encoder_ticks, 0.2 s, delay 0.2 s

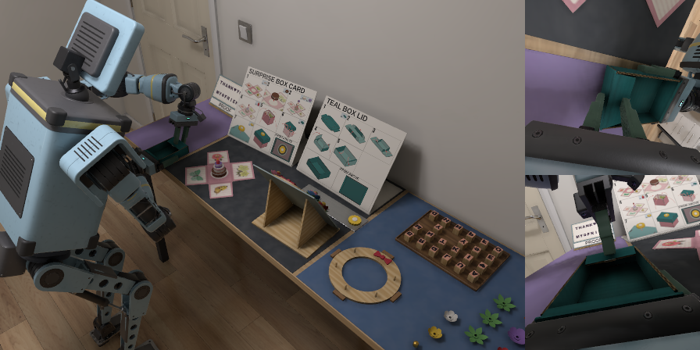R joints 50 1 -83 98 -67 -85 -99, 430 84 813, 100 3 -1, 3 -100 0, 101. L joints 109 19 -86 79 -81 100 -28, 494 84 842, -37 0 -93, -93 -2 37, 27. Torso joints 374. Base. Camera -290 -1365 1917, 51 60 -62, 75 -66 -3
2618,2059,1103,3166,1281,1084,918,101,3286,2266,1073,2942,1127,3181,1728,27,374,0,0,2048

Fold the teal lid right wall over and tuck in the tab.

2617,2058,1103,3160,1278,1084,928,97,3287,2288,1066,3003,1082,3142,1759,27,374,0,0,2048
